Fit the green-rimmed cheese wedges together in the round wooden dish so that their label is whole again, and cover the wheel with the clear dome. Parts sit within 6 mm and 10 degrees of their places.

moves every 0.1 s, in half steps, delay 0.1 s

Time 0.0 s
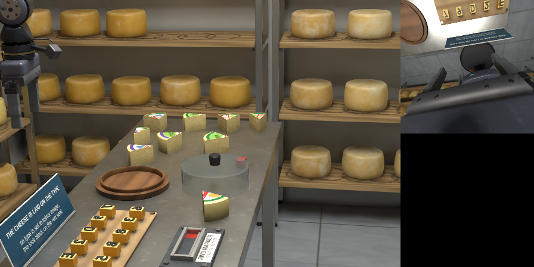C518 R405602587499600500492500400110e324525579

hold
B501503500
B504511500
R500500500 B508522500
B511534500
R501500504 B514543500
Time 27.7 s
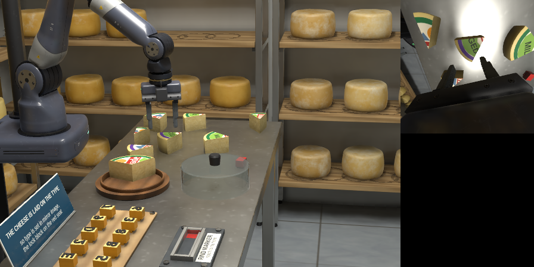C518 R471647717500600500597500524060e411533737

R531498632500420500500
R530498628502422500500
R530500630502420500500
R531506626502422498500
R529512622502426498500
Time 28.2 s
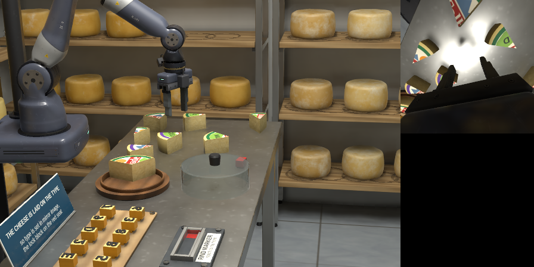C518 R479647752499600500554501584060e415534751

R524516596500442500500
R516516564500462500500
R508510530502480498500
hold
R498500498
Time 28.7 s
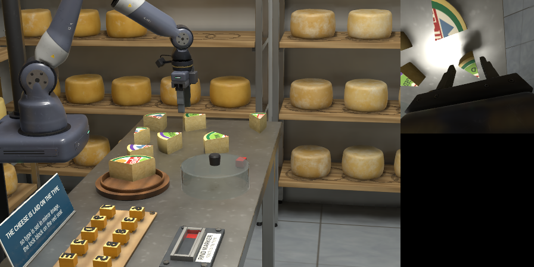C518 R483650767500600500525500597060e420537757

hold
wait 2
R498498498
R499498496
hold
hold
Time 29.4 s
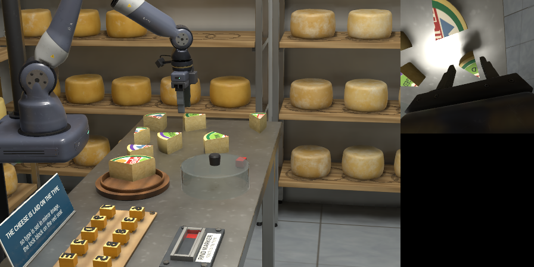C518 R483650766500600500525500597060e420537757

hold
R497512495
R497526493
R497538495
R498542498500498500500
R498536500
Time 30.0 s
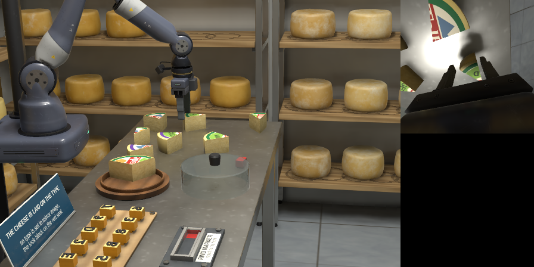C518 R483658766500600500525500597060e424540757

R498526500500500500500
R498514500
hold
hold
R498498498500500500480
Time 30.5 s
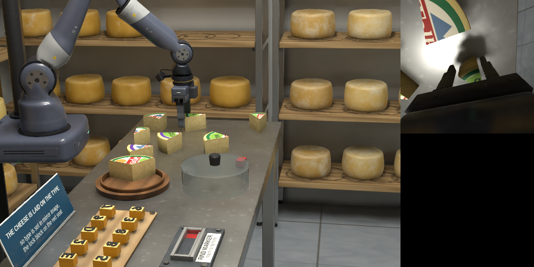C518 R483662766500600500525500597060e426541757

hold
R500500500
hold
hold
hold
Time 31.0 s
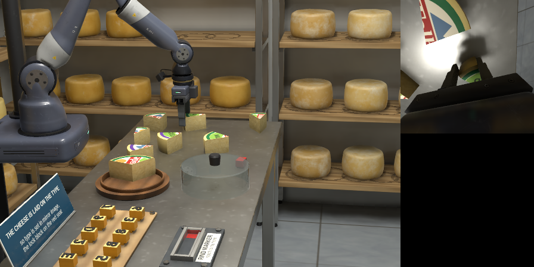C518 R483662766500600500525500597044e426541757

R498460498
R499418496500502500500
R498392487500510498500
R495392471500520500500
R490414435502546500500
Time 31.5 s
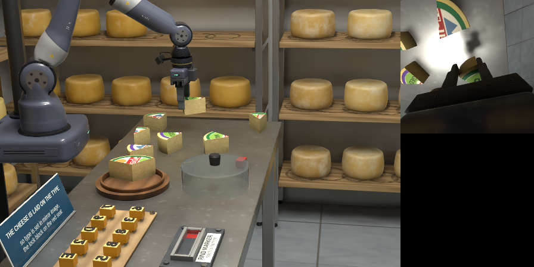C518 R483642763500600500532500595044e415534755

R489446400502574500500
R487474379500588500500
R486490373500592500500
R485500369500596502500
R486500373500594502500
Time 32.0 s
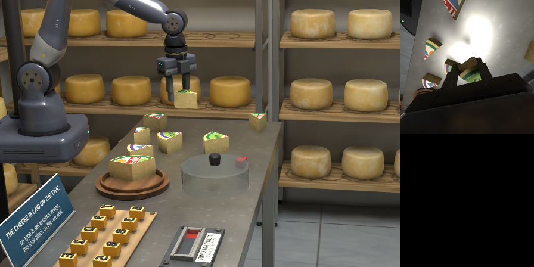C518 R480634735500600501586499551044e409531746

R486500373498594500500
R484500371498596500500
R486500371498594500500
R486500371500596500500
R484500371500596500500
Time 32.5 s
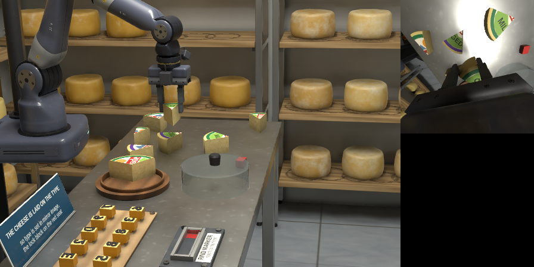C518 R476634698500600501590500457044e410534731

R486500373500594500500
R485502375498594500500
R485506375498594500500
R486522381500590500500
R488538392500582500500
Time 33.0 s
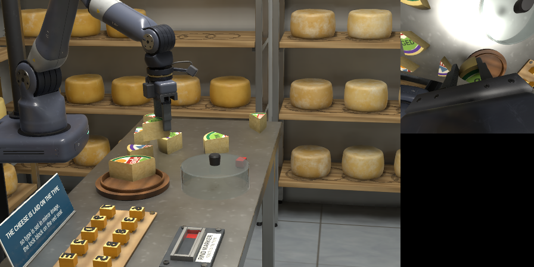C518 R472636664500600501524501403044e414543714

R490544423500558500500
R493538452498536500500
R498522481498516500500
R500504498
R500498502
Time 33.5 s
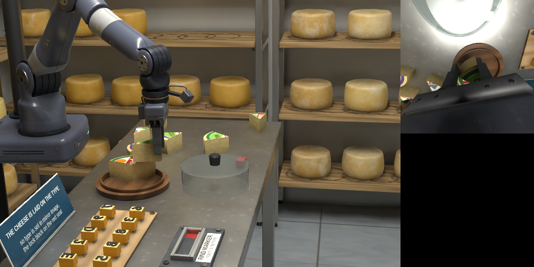C518 R471644652500600500493500400044e417549706

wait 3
R499498504
hold
R499496504
hold
hold
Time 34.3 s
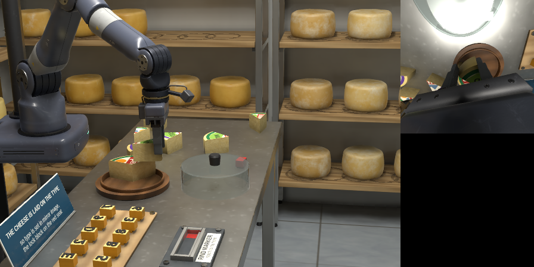C518 R471644653500600500494500400044e417549706

hold
R498516502
R497534504500498500500
R493546505
R491546506
R493546505
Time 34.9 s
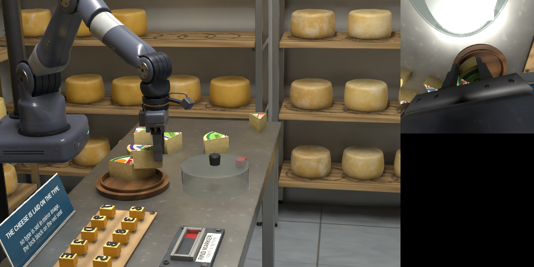C518 R471650653500600500495500400044e418551705

R498538502500500500510
R498522502
R498506502
hold
hold
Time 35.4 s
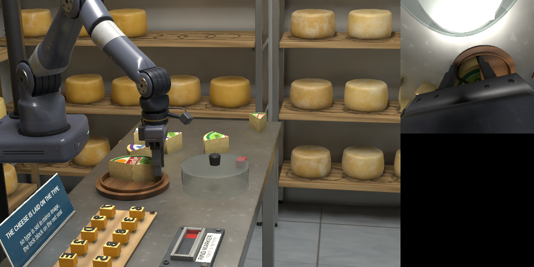C518 R470659654500600500495500400054e420553703

R499498504
R498498508
R498498508500496500500
R497500507500492500500
R497500507500492500500
R497498507500492500500
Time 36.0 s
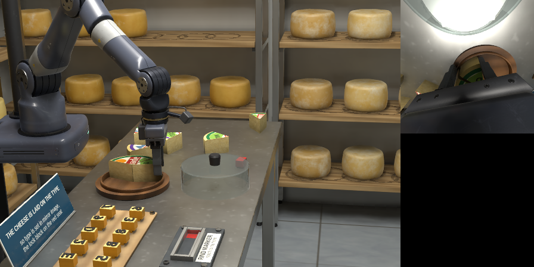C518 R470659655500600500498500400054e420552704

R497498507500492500500
R497498507500492500500
hold
hold
hold
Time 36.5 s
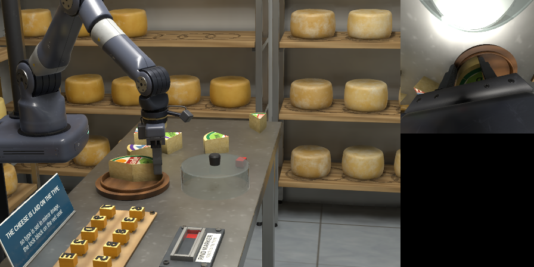C518 R469659657500600500504500400054e420552705

R500466498
R506436503498502500531
R529436542498520500500
R555462586500542500500
R571482609502554500500
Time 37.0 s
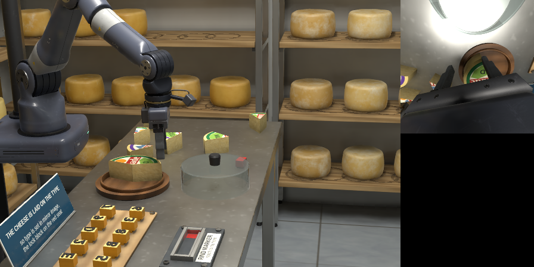C518 R475648665500600499489499401077e419547712

R574492614502556500500
R576498614502556498500
R576500614500556498500
R576504614500558498500
R571510609502554498500
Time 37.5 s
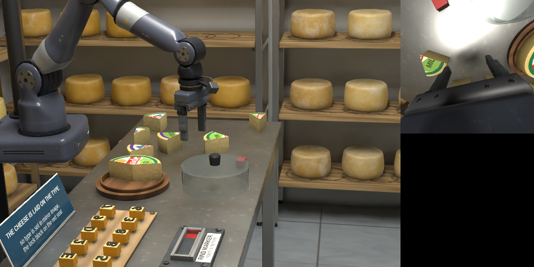C518 R496647695500600499441499419085e429547726

R555516586502542498500
R534516554502528500500
R515508525500514500500
R504502509
hold
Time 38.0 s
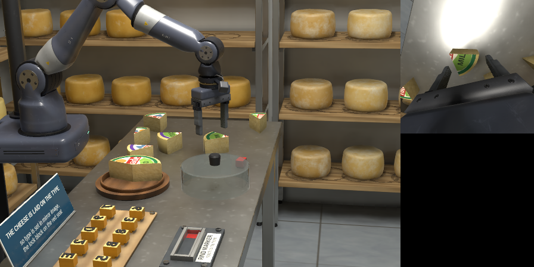C518 R505650709499600499424499435085e435551731

R498500498502500498500
hold
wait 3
R496498499
R496498497
hold
